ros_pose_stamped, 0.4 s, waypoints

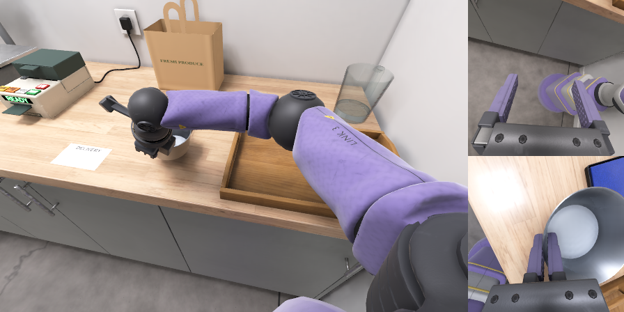R 492 -86 63, 47 3 -88, 54 -80 26, 5. L 246 305 188, 47 -56 -68, -65 -75 16, 68. Camera 105 -43 408, 57 -39 -72, -56 -83 0
right_pose: {position: {x: 0.4923, y: -0.0861, z: 0.0629}, orientation: {x: 0.919, y: 0.310, z: 0.237, w: 0.062}}
right_gripper: {position: 0.0046}
left_pose: {position: {x: 0.2461, y: 0.3049, z: 0.1878}, orientation: {x: 0.869, y: -0.291, z: 0.342, w: 0.206}}
left_gripper: {position: 0.0680}

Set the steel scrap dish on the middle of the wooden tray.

right_pose: {position: {x: 0.4770, y: -0.1056, z: 0.0963}, orientation: {x: 0.921, y: 0.302, z: 0.236, w: 0.064}}
right_gripper: {position: 0.0000}
left_pose: {position: {x: 0.2460, y: 0.3048, z: 0.1878}, orientation: {x: 0.869, y: -0.292, z: 0.342, w: 0.206}}
